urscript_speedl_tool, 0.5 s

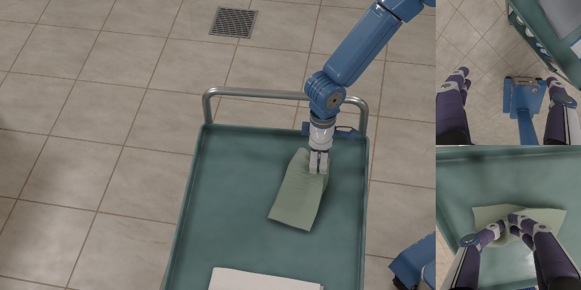R 143 1390 1082, -3 99 -10, -19 -10 -98, 3, tips 0 -13 146, 12 6 147, -12 9 147. L 349 1435 607, 0 100 0, -53 0 85, 126, tips 0 75 145, 12 -74 147, -12 -74 147. Camera 2261, -6 77 64, 100 7 0

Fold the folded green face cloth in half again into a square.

speedl(in_tool([0.001, 0.001, -0.016, 0.00, 0.00, 0.00]), a=5) # right
rq_move(255) # right
set_thumb([0.000, 0.000, 0.000]) # right
set_index([0.000, 0.000, 0.000]) # right
set_middle([0.000, 0.000, 0.000]) # right
speedl(in_tool([0.000, 0.000, 0.000, 0.00, 0.00, 0.00]), a=5) # left
rq_move(0) # left
set_thumb([0.000, 0.000, 0.000]) # left
set_index([0.000, 0.000, 0.000]) # left
set_middle([0.000, 0.000, 0.000]) # left
